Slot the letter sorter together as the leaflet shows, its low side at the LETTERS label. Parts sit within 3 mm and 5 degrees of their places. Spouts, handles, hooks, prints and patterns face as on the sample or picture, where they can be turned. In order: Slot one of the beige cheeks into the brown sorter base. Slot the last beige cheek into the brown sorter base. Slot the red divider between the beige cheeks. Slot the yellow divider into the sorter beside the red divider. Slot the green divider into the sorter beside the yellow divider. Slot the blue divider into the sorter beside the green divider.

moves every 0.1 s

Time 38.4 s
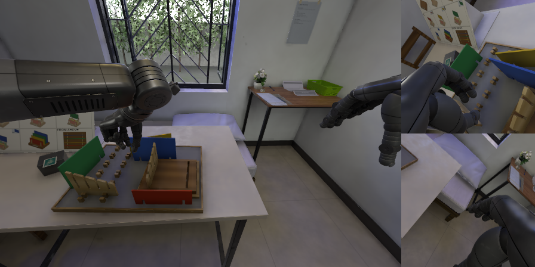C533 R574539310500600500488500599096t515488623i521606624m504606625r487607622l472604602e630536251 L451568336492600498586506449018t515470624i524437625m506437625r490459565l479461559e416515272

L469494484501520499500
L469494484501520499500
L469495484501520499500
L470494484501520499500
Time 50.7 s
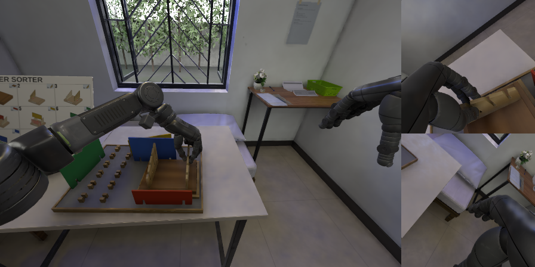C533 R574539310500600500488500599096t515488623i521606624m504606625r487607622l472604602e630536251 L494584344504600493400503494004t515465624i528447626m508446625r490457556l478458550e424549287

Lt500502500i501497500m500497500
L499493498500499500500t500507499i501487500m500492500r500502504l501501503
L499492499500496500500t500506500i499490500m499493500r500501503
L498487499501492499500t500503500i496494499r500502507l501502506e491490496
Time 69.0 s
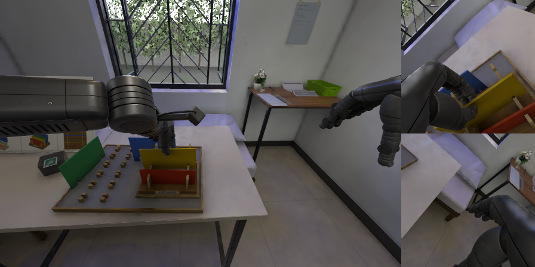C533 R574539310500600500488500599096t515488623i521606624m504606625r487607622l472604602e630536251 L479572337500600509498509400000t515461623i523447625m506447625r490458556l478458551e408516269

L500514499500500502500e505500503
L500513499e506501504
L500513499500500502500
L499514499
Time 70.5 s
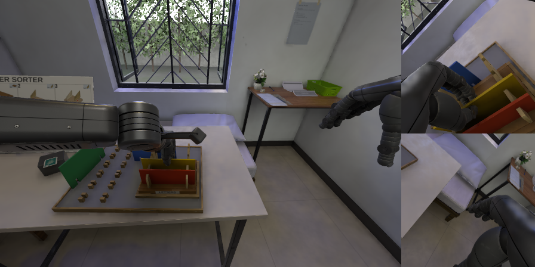C533 R574539310500600500488500599096t515488623i521606624m504606625r487607622l472604602e630536251 L478581337498600509498508400001t515463624i523446625m507447625r490458556l478458551e410519271

L499498499t500502500i500498500m500498500
Lt500501500i500498500m500497500
L499496499501499500500t500502500i500497500m500497500
L499492499501497500500t500506500i500493500m500492500r500500503l501502502
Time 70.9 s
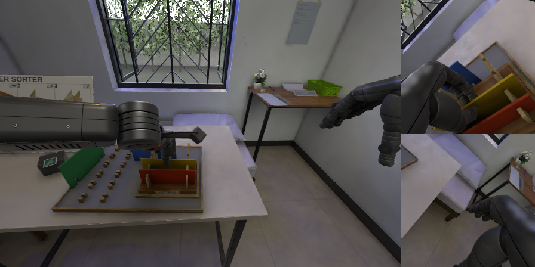C533 R574539310500600500488500599096t515488623i521606624m504606625r487607622l472604602e630536251 L478580337498600509498509400006t515465624i523444625m506444625r490458556l478458551e410519271

L499486499500494500500i500493500r500501504l500501502
L498480499500490500500t500504500r500502507l500501504
L494478500500487499500l500501503e509485495
L483482501500484499500m500499500r500500504l501502505
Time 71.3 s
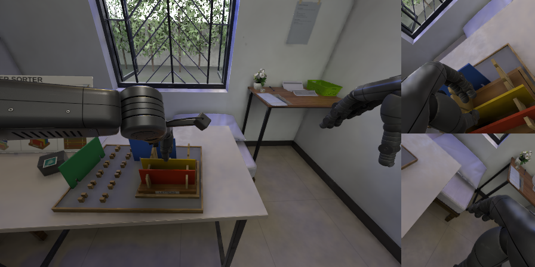C533 R574539310500600500488500599096t515488623i521606624m504606625r487607622l472604602e630536251 L478574337497600508510509401017t515469624i523437625m507437625r490460562l478459555e412515270

L471488503500482500500t500500501r500500502
L461494505499480500500r500500502l501501503
L457497506499479500500r500500502
L456498506500479499500r500500502l500500501
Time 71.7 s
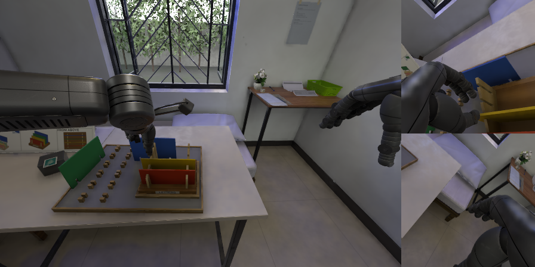C533 R574539310500600500488500599096t515488623i521606624m504606625r487607622l472604602e630536251 L463571339496600506538508408017t515470625i523437625m507437625r490459565l479461559e410513268

L458498505500480500500l500500501e492500495
L458498505500480500500e494499495
L457498505500480500500e495499496
L457498505500479500500
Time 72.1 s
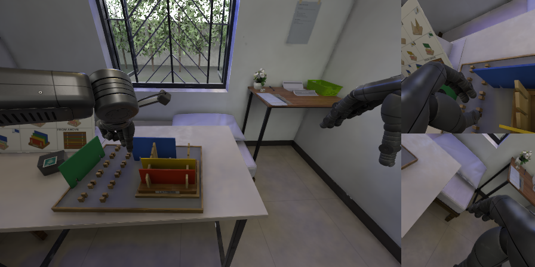C533 R574539310500600500488500599096t515488623i521606624m504606625r487607622l472604602e630536251 L448571341495600505559507419017t515470625i523437625m507437625r490459566l478461559e407513265

L457498505500479500500
L457499505500480500500
L457498506500480500500
L457498506500479500500e498504501
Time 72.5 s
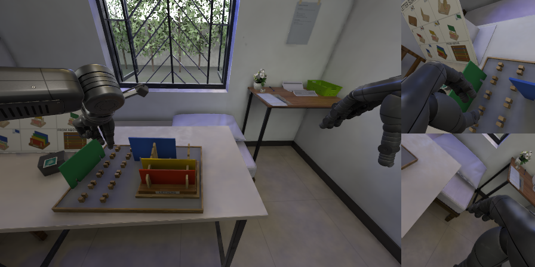C533 R574539310500600500488500599096t515488623i521606624m504606625r487607622l472604602e630536251 L430571344494600503581507441017t515469625i523437625m507437625r490459566l478461560e404515265

L457498505500479500500e500503502
L457498505501480500500e499504502
L458498505501480500500e499506503
L460501505500480500500e503508508
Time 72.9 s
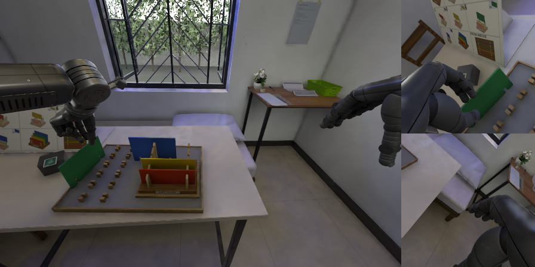C533 R574539310500600500488500599096t515488623i521606624m504606625r487607622l472604602e630536251 L416570346494600502592507462017t515469625i523437625m507437625r490459566l478461560e404516266

L464504504500480500500
L475509503500483500500
L487514501501487500500
L495515500501490500500
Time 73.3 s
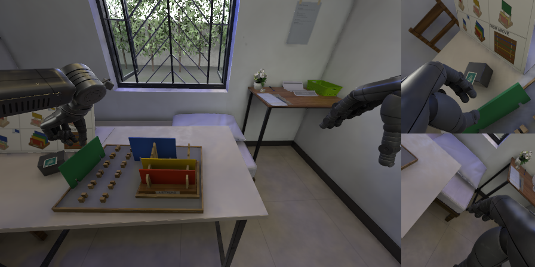C533 R574539310500600500488500599096t515488623i521606624m504606625r487607622l472604602e631536251 L405575348494600501599506486017t515469625i523437625m507437625r490459566l478461560e405520269

L499513499500493500500
L499508499500496500500
hold
hold
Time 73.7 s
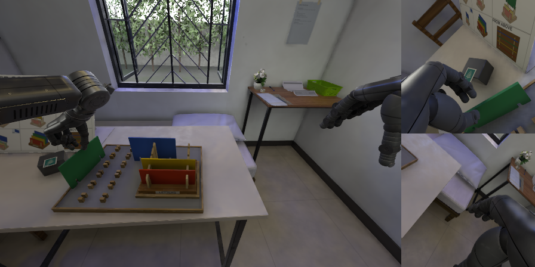C533 R574539310500600500488500599096t515488623i521606624m504606625r487607622l472604602e631536251 L405578348494600501599506491017t515469625i523437625m507437625r490459566l478461560e406522271

hold
L500505499t500494500i500504500m500504500
L500510499
L500513499t500494500i500505500m500505500
L499510499t500494500i500505500m500505500
